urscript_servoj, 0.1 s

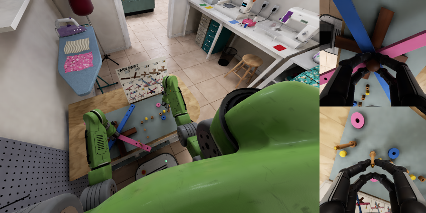R joints 10 -21 67 56 135 127 5, 469 -267 95, 0 0 -100, -49 87 0, 4, tips 18 -10 146, 18 10 146, -18 6 145, -18 -6 145. L joints -6 -42 80 63 136 126 -20, 407 160 104, 0 -1 -100, 95 32 0, 7, tips 18 12 146, 18 -11 146, -18 -9 145, -18 9 146. Torso joints 690. Base. Camera 94 -28 811, 47 -21 -86, -42 -91 0
servoj([0.1761, -0.3599, 1.1683, 0.9719, 2.3514, 2.2225, 0.0880]) # right
rq_move(246) # right
set_thumb([0.018, -0.010, 0.146]) # right
set_index([0.018, 0.010, 0.146]) # right
set_middle([-0.018, 0.006, 0.145]) # right
set_ring([-0.018, -0.006, 0.145]) # right
servoj([-0.1079, -0.7276, 1.3963, 1.0994, 2.3724, 2.2033, -0.3408]) # left
rq_move(240) # left
set_thumb([0.018, 0.012, 0.146]) # left
set_index([0.018, -0.011, 0.146]) # left
set_middle([-0.018, -0.009, 0.145]) # left
set_ring([-0.018, 0.009, 0.146]) # left
set_torso([0.690])
set_base([0.000, 0.000, 0.0000])

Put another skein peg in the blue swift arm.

rq_move(255) # right
set_thumb([0.018, 0.001, 0.141]) # right
set_index([0.018, -0.006, 0.139]) # right
set_middle([-0.018, -0.008, 0.139]) # right
set_ring([-0.018, 0.008, 0.139]) # right
rq_move(255) # left
set_thumb([0.017, 0.008, 0.144]) # left
set_index([0.020, -0.005, 0.144]) # left
set_middle([-0.016, -0.006, 0.144]) # left
set_ring([-0.016, 0.005, 0.145]) # left
set_base([0.000, 0.000, -0.0003])
